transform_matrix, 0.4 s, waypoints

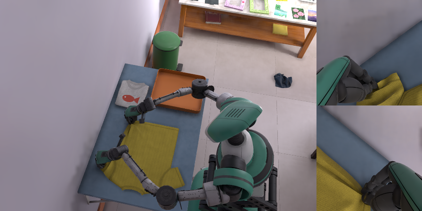R 673 -172 18, 1 0 -100, 100 0 1, 0, tips 16 40 125, 23 51 126, 5 49 126, -12 47 122, -28 49 109. L 747 112 18, 1 0 -100, -100 -1 -1, 0, tips 15 -53 121, 23 -52 126, 4 -49 126, -12 -47 122, -27 -49 109. Base. Camera 347 861 1705, 9 -57 -81, -98 -21 4
right matrix: -0.001 1.000 0.010 0.673 1.000 0.001 0.004 -0.172 0.004 0.010 -1.000 0.018; gripper: 0.000; thumb: 0.016 0.040 0.125; index: 0.023 0.051 0.126; middle: 0.005 0.049 0.126; ring: -0.012 0.047 0.122; little: -0.028 0.049 0.109
left matrix: 0.015 -1.000 0.007 0.747 -1.000 -0.015 0.000 0.112 0.000 -0.007 -1.000 0.018; gripper: 0.000; thumb: 0.015 -0.053 0.121; index: 0.023 -0.052 0.126; middle: 0.004 -0.049 0.126; ring: -0.012 -0.047 0.122; little: -0.027 -0.049 0.109
base: 0.000 0.000 0.000

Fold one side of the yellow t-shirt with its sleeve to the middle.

right matrix: 0.000 1.000 0.010 0.670 1.000 0.000 0.004 -0.172 0.004 0.010 -1.000 0.028; thumb: 0.021 0.079 0.103; index: 0.018 0.027 0.114; middle: 0.005 0.036 0.118
left matrix: 0.015 -1.000 0.000 0.744 -1.000 -0.015 -0.004 0.111 0.004 0.001 -1.000 0.035; thumb: 0.020 -0.081 0.104; index: 0.018 -0.028 0.115; middle: 0.005 -0.036 0.119; ring: -0.012 -0.048 0.122
